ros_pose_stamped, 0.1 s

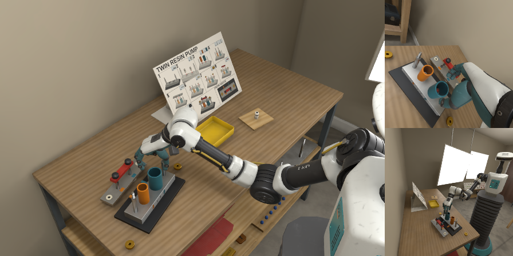R 582 -313 139, 1 0 -100, 99 12 1, 61, tips 15 9 125, 23 85 125, 6 85 125, -10 40 66, -21 39 59. Base. Camera 258 480 1061, 17 -73 -66, -97 -23 0
pose: {position: {x: 0.5821, y: -0.3132, z: 0.1392}, orientation: {x: 0.663, y: 0.749, z: 0.002, w: 0.002}}
gripper: {position: 0.0611}
thumb: {thumb_x: 0.0151, thumb_y: 0.0088, thumb_z: 0.1245}
index: {index_x: 0.0235, index_y: 0.0848, index_z: 0.1253}
middle: {middle_x: 0.0065, middle_y: 0.0851, middle_z: 0.1254}
ring: {ring_x: -0.0102, ring_y: 0.0399, ring_z: 0.0660}
little: {little_x: -0.0213, little_y: 0.0395, little_z: 0.0592}
base: {forward: 0.0000, left: 0.0000, turn_left: 0.000}

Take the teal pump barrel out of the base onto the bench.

pose: {position: {x: 0.5807, y: -0.3127, z: 0.1203}, orientation: {x: 0.663, y: 0.749, z: 0.002, w: 0.001}}
gripper: {position: 0.0608}
thumb: {thumb_x: 0.0152, thumb_y: 0.0089, thumb_z: 0.1245}
index: {index_x: 0.0234, index_y: 0.0844, index_z: 0.1252}
ring: {ring_x: -0.0103, ring_y: 0.0401, ring_z: 0.0655}
little: {little_x: -0.0216, little_y: 0.0395, little_z: 0.0585}
base: {forward: 0.0001, left: 0.0000, turn_left: 0.000}
